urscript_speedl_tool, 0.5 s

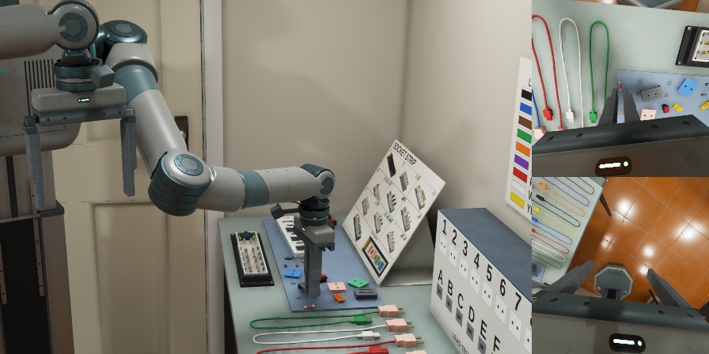R -276 369 1098, 0 100 0, -87 0 -49, 128. L 110 752 1559, 0 100 0, -33 0 94, 12. Base. Camera 803, 0 30 96, 100 -1 0

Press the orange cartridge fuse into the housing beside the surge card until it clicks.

speedl(in_tool([0.000, 0.000, 0.000, 0.00, 0.00, 0.00]), a=5) # right
rq_move(0) # right
speedl(in_tool([0.007, -0.001, 0.050, 0.00, 0.00, 0.01]), a=5) # left
rq_move(231) # left
set_base([0.000, 0.000, 0.000])
